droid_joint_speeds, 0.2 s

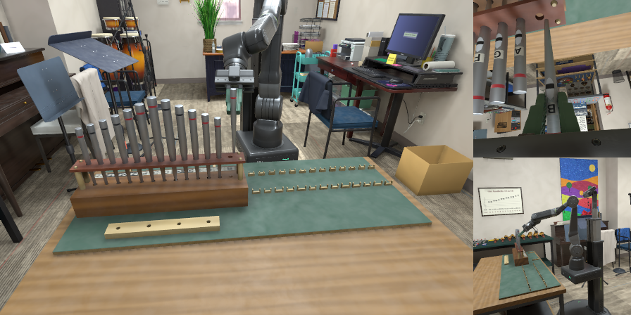R joints 28 8 92 20 30 -25, 514 -267 299, 76 -21 -61, 27 96 0, 15. Torso joints 359. Base. Camera 1214 -416 541, -85 19 -48, 22 98 0

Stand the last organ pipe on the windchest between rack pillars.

[0.06, 0.03, -0.03, 0.09, 0.03, -0.11, 0.93, 0.000, 0.000, 0.000, 0.00]
